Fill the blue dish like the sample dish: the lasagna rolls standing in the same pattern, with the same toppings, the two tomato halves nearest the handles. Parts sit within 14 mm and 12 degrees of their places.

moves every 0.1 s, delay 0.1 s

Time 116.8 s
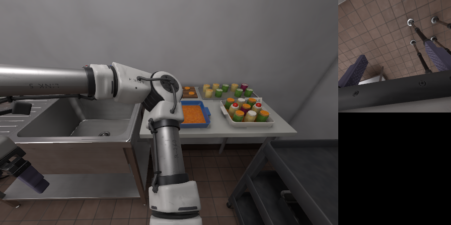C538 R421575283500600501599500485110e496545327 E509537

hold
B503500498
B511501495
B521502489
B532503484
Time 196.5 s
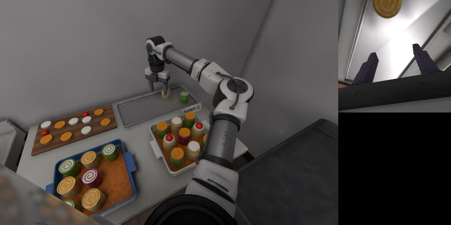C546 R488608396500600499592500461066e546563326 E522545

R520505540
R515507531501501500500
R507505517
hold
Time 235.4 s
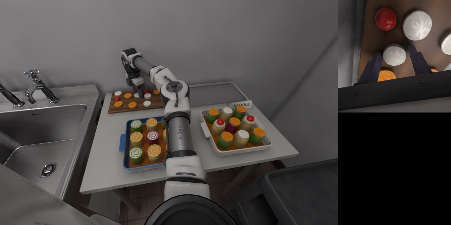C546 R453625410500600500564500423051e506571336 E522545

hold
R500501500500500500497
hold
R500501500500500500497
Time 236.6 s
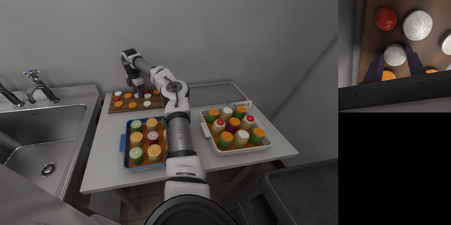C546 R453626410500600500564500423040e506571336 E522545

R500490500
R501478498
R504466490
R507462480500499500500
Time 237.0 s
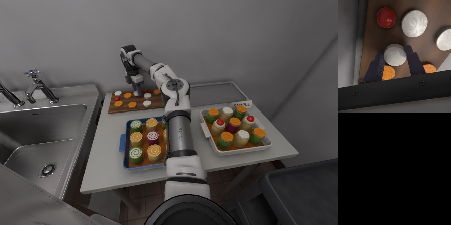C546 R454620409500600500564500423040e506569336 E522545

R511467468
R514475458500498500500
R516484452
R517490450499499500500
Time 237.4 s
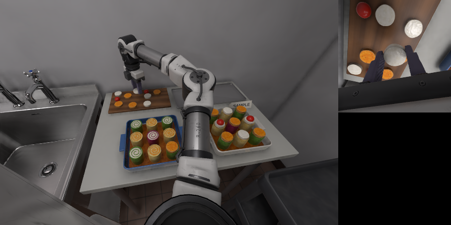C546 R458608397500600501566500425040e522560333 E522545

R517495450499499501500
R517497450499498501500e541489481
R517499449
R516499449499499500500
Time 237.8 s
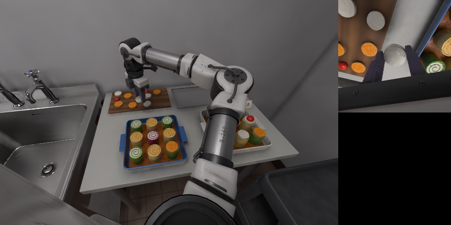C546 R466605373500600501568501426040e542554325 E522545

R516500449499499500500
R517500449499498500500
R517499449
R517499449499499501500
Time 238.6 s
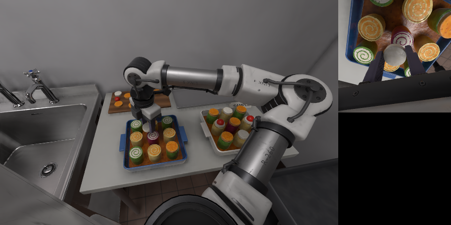C546 R481605329500600500571500429040e567550306 E522545

R513505458
R510507469499499501500
R506504483
R502501494
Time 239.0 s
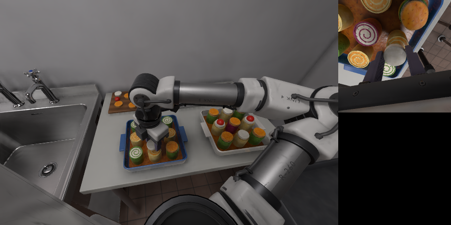C546 R487608313500600500572501430040e576550297 E522545

hold
hold
R499507500
R499514500
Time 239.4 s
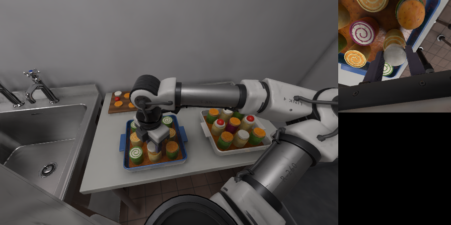C546 R487608313500600500572500430040e577551296 E522545

R499513500
R499508500
R500504500
hold
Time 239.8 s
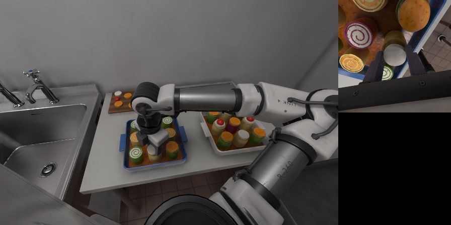C546 R487613313500600500572500430040e576553297 E522545

hold
hold
R500500500500500500518
hold
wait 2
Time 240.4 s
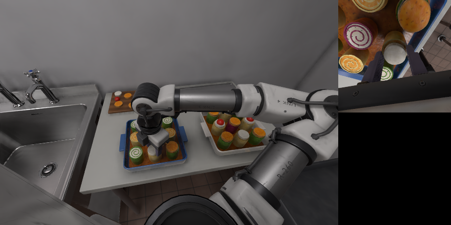C546 R487613313500600500572500430043e577553297 E522545

hold
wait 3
R499488501500500500503
R497477505500499500500
R486480520500497499500
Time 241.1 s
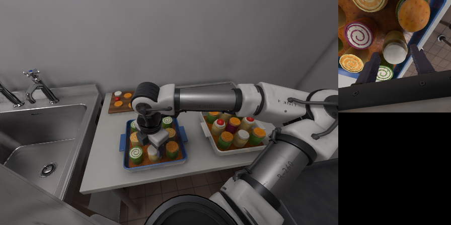C546 R486611313499600500572500430058e576552297 E522545

R474489535500494499500
R468496543500492500500
R468498544500492500500
R469499544500492500500
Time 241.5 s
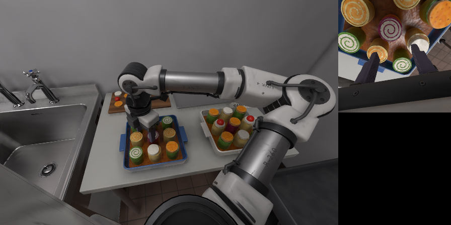C546 R477605325500600500577500436061e566549307 E522545

R468500545501492500500
R468501545501492501500
R468501545501491501500
R468501545501491500500
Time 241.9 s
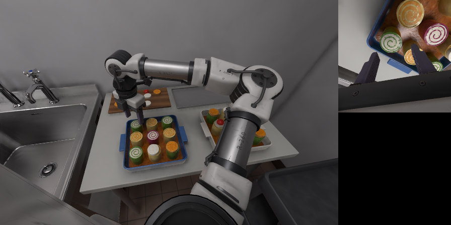C546 R463604344500600499584500446061e551551320 E522545

R468502545501492500500
R468502544500492500500
R468503544500492500500
R468505544501492500500
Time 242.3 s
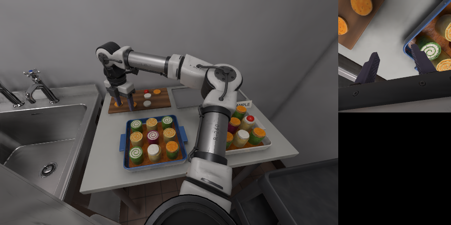C546 R451605361500600499589500455061e533555329 E522545

R468509545501492500500
R470516543501492500500
R473523538501492500500
R481528527501493500500
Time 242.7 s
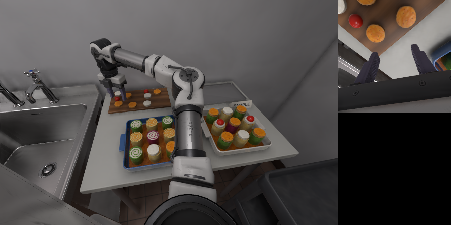C546 R436608382500600499595499468061e512560334 E522545

R489528516501494500500
R496518507
R499507502
hold
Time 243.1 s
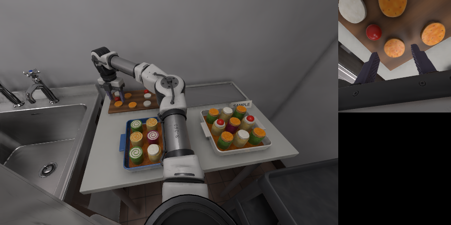C546 R430618390500600499597499476061e502566335 E522545

hold
R500510500500500500497
R500519499
R501519499
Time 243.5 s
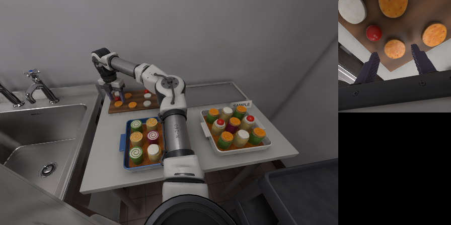C546 R430620390500600500597500476061e502567335 E522545

R501513499500500501497
hold
R500502500500500500497
hold
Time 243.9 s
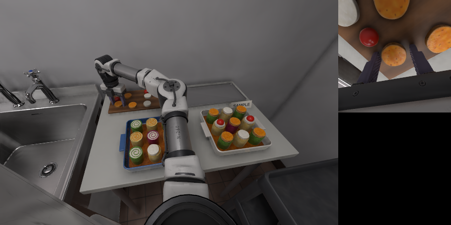C546 R430626389500600500597500476055e503570336 E522545

R500500500500500500497
hold
R500500500500500500497
hold
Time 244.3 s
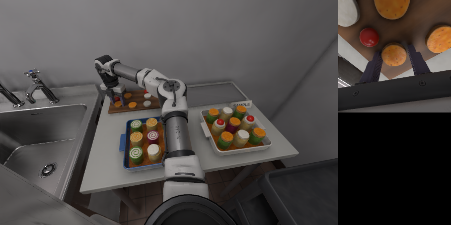C546 R430626389500600500597500476049e503570336 E522545

R500500500500500500497
hold
R500500500500500500497
hold
hold
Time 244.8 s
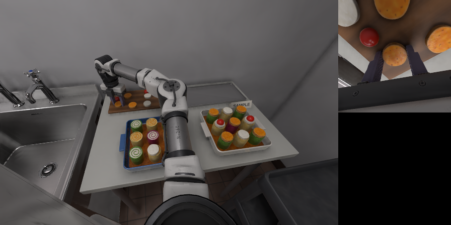C546 R430626389500600500597500476043e503570336 E522545

hold
R500490500
R501478499
R505467491500502500500
R510463481500504500500
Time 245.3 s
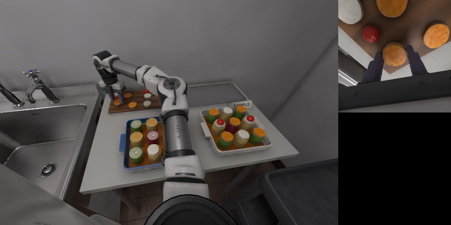C546 R431619389500600500597500475043e503568335 E522545

R515467471500505500500
R519475462500505500500
R521484457500505500500
R522490455499505500500
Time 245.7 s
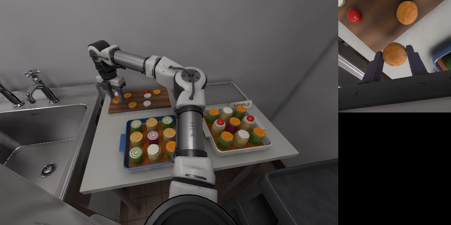C546 R438607375500600501595501468043e516559333 E522545

R523495454499505500500
R523497453499505500500
R523499452499504500500
R523500453499504500500e532490485
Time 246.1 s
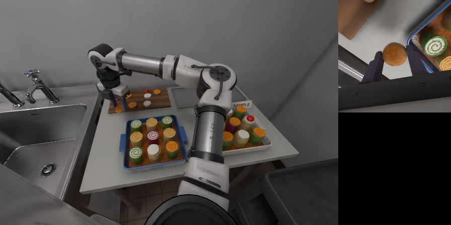C546 R446605358500600501593500462043e532554329 E522545

R522500453499505500500
R523500453499505500500
R523500453499505500500
R523500454499505500500
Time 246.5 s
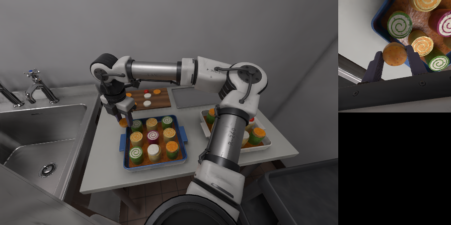C546 R458605335500600500589500455043e546551322 E522545

R522501454499505500500
R522503454499505500500e524506487
R519505461500504500500e520516493
R514506471499503500500e514513495
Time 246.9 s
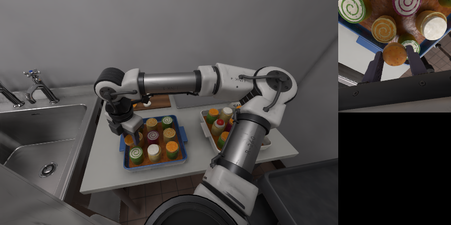C546 R467606316500600500586500449043e557550315 E522545

R507505484499502500500e507507497
hold
hold
hold
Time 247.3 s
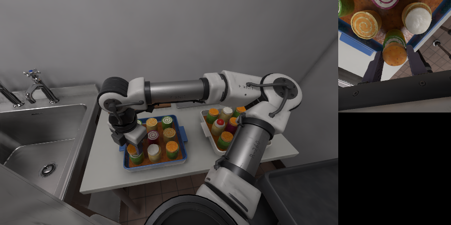C546 R470608310500600500585500447043e561553313 E522545

R500507499
R499514498
R499514498
R499509499
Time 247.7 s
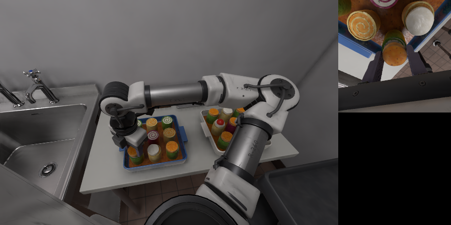C546 R470611310500600500585500447043e561554314 E522545

R499504500
hold
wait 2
R501500500500500500518
hold
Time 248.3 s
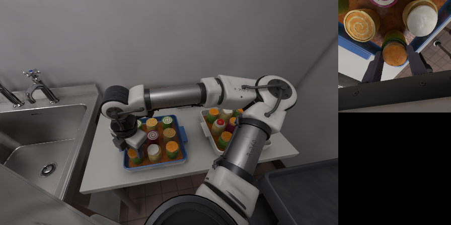C546 R470613310500600500585500447043e560555315 E522545

R500500500
hold
hold
hold
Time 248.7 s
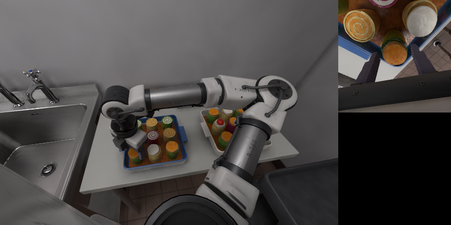C546 R470613310500600500585500447061e561555314 E522545

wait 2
R500490501
R498481506
R493483522
R489492538
